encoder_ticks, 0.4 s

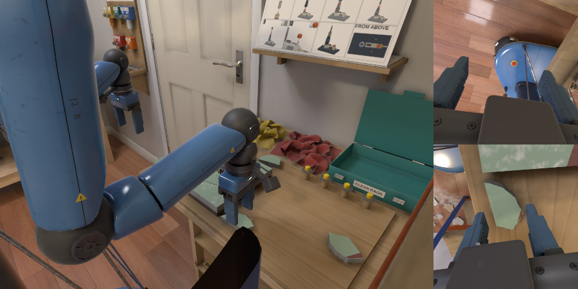R joints 9 -16 119 0 -103 -98, 329 -257 859, 0 0 -100, 100 -2 0, 52. L joints 8 -3 117 0 -114 -8, 400 260 911, 0 0 -100, 0 -100 0, 94. Torso joints 741. Base. Camera -60 -523 1318, 66 56 -50, 63 -78 -4
2154,1865,3404,2047,876,929,52,2138,2013,3377,2048,754,1958,94,741,0,0,2048

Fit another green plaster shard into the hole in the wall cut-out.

2161,1865,3362,2046,917,922,55,2138,2013,3378,2048,754,1958,94,741,0,0,2048
